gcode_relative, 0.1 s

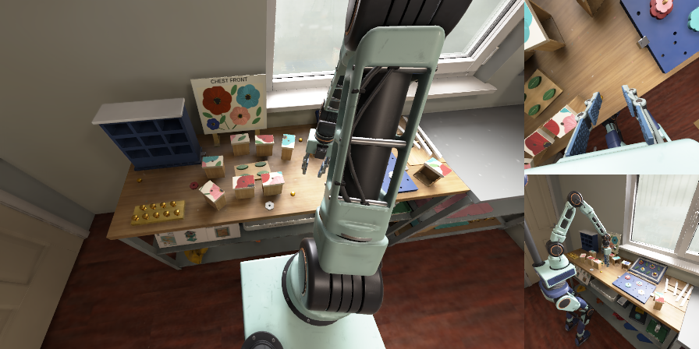R 421 -136 133, 0 -1 -100, -39 -92 1, 48. Base. Head -8 54. Camera -7 125 740, 58 -8 -81, -14 -99 0

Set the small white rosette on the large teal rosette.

G91 G1 X-8.1 Y22.4 Z4.0 A0.0 B-0.2 C1.8 S50.3
